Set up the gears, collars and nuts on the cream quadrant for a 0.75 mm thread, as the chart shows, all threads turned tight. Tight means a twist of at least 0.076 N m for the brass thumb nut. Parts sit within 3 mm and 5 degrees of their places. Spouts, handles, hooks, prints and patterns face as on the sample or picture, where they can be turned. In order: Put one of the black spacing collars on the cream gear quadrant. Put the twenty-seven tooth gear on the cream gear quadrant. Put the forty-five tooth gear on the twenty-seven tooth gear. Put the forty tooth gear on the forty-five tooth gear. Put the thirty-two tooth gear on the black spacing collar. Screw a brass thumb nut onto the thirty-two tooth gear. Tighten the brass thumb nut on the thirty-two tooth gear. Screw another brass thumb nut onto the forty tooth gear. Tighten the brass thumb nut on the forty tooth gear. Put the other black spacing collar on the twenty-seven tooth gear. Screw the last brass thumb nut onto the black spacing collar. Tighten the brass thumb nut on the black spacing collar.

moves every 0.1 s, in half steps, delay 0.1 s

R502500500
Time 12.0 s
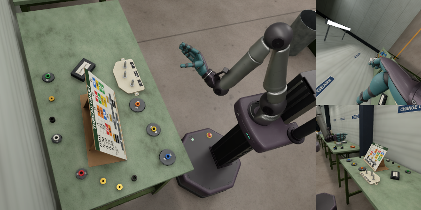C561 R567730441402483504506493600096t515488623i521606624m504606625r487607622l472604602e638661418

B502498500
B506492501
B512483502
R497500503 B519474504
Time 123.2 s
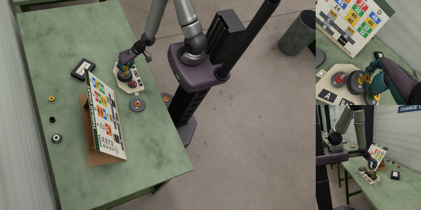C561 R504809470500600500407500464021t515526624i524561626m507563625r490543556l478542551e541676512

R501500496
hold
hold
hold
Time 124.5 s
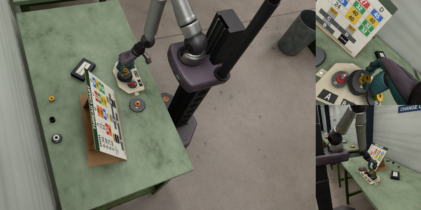C561 R504813470500600500407500464021t515526624i524561626m507563625r490543556l478542551e537680513

R502504500500530500500
R502500500500542500500
R502500500502548500500e467502460
R502500500500550500500
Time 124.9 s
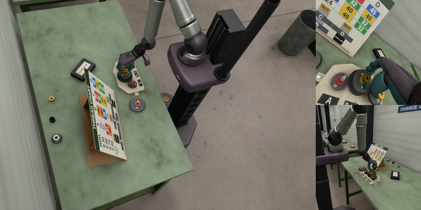C561 R504814470500600499402500479021t515526624i524561626m507563625r490543556l478542551e533680509

R502500500500548500500
R502500500500534500500
hold
hold
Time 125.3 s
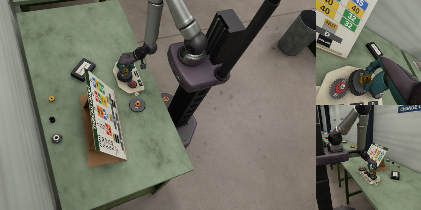C561 R504814470500600499400500504021t515526624i524561626m507563625r490543556l478542551e530680504

hold
Rt504520494m499492497
hold
R500502500t502510498i499494499m500496499
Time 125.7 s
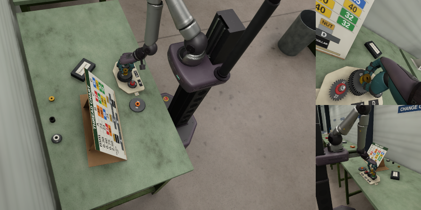C561 R504814470500600499400500505021t515526624i524561626m506563625r490543556l478542551e529680504

R496502501t499500500i500499500m501500500
R487504492t499498500i500502500m501502500
R476504475t500497500i500504500m500504500
R461502469t500493500i500513500m500510500r500499502l500499501
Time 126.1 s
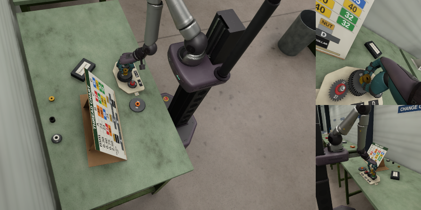C561 R503814469500600499400500505026t514522624i524562626m507564625r490543556l478542551e528681503

R443500478r500497503l501497503
R439498501t501498499i499507499r500498506l500499504
R446498527r500499504l500499503
R469498547t498503500r500500503l501499505
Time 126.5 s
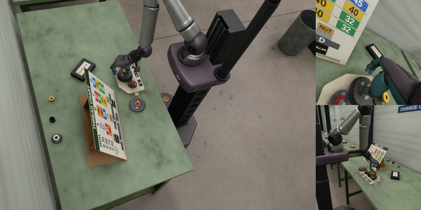C561 R495814466500600499400500505044t518514624i524574625m507573625r490540561l478540554e527680499

R500500557t496503500r500500502
R532500550t494501500r500500502l501500504
R557502532t494497500r500500502l500500502e523506543
R564502503t496493500r500500502e509508528
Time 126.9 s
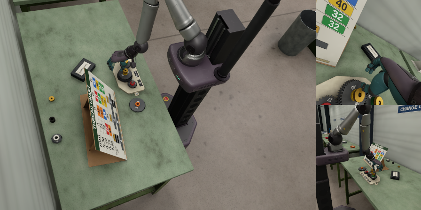C561 R494814474500600500400500505035t515523623i524574625m507574625r490540564l479539559e531680505

R559502474t499492501r500500502e491512505
R535500453t500494501e477510482
R506500444t502497501e470508462
R473500455t502502500e472502461
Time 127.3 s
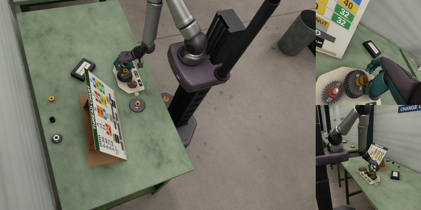C561 R502814470500600499400500505044t512515624i524574625m507574625r490540566l479539560e528681504

R450500473t502505500e482498466
R443498500t502506500e495496485
R448498527t501507499e509494506
R469498549t499507499e520496526
